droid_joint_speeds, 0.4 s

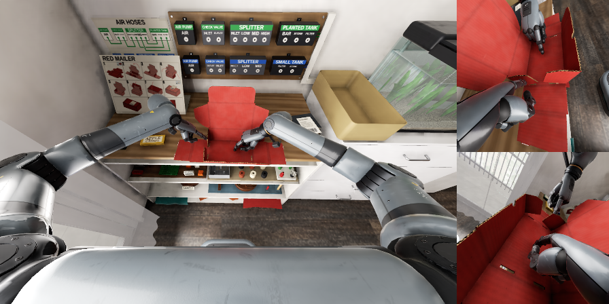R joints 40 44 -52 90 83 -55 -43, 564 -98 812, 0 1 -100, 18 98 1, 0, tips 35 77 95, 29 110 121, 6 40 65, -13 38 59. L joints 45 57 -55 100 71 -66 -7, 561 195 862, -18 27 -95, -55 77 32, 0, tips 34 -82 88, 33 -140 100, 6 -40 64, -13 -38 59. Torso joints 679. Base. Head 0 55. Camera 118 0 1423, 58 0 -82, 0 -100 0

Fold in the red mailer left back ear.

[0.00, 0.00, 0.00, 0.00, 0.00, 0.00, 0.00, 1.00, 0.000, 0.000, 0.000, 0.000, 0.000, 0.000, 0.000, 0.000, 0.000, 0.000, 0.000, 0.000, 0.02, -0.24, -0.12, 0.03, -0.39, -0.03, 0.76, 1.00, 0.000, 0.000, 0.000, 0.003, -0.010, -0.014, 0.000, 0.000, 0.000, 0.000, 0.000, 0.000, 0.000, 0.000, 0.000, 0.000, 0.00, 0.00]
